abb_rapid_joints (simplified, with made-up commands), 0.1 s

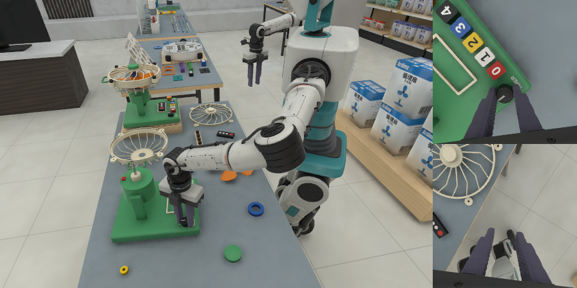R joints 116 68 -115 127 -83 84 -90, 352 -284 212, 0 0 -100, -55 -83 0, 38. L joints 86 92 -112 99 86 -64 -83, 330 532 51, 0 0 -100, -100 2 0, 29. Torso joints 387. Base. Camera 4 982 756, 34 -74 -59, -92 -40 -2
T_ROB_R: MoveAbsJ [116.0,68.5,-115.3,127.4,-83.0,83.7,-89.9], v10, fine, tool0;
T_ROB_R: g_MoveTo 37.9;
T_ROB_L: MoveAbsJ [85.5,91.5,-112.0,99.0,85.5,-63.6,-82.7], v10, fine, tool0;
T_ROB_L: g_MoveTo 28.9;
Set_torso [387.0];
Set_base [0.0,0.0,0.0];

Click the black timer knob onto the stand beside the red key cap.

T_ROB_R: MoveAbsJ [115.9,68.4,-115.3,127.4,-83.1,83.6,-89.9], v10, fine, tool0;
T_ROB_L: MoveAbsJ [85.6,91.6,-111.8,99.0,85.6,-63.9,-82.8], v20, fine, tool0;
T_ROB_L: g_MoveTo 43.9;
